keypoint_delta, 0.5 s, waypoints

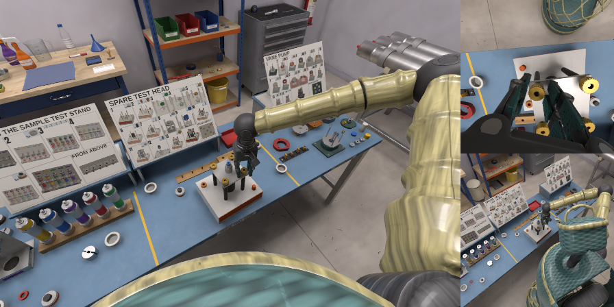R 55 685 529, 1 100 1, -99 1 -15, 35. Head -16 48. Camera 894, 0 74 67, 100 0 0

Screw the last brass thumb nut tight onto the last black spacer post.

R501501500478500497521499505
